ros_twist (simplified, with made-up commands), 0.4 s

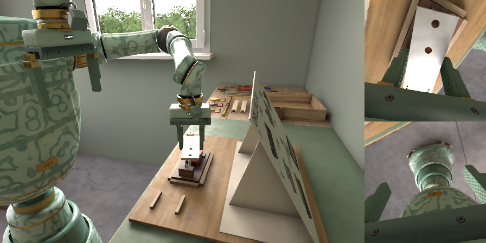R 347 -6 301, 0 0 -100, 0 -100 0, 110. L 497 228 98, 0 1 -100, -92 -39 0, 47. Base. Camera 760 -292 417, -45 81 -39, 88 47 -3

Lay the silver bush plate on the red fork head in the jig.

right_twist: {linear: {x: 0.000, y: 0.000, z: 0.000}, angular: {x: 0.00, y: 0.00, z: 0.00}}
right_gripper: {position: 0.110}
left_twist: {linear: {x: -0.001, y: 0.002, z: -0.018}, angular: {x: 0.00, y: -0.01, z: -0.44}}
left_gripper: {position: 0.038}
cmd_vel: {linear: {x: 0.000, y: 0.000}, angular: {z: 0.000}}
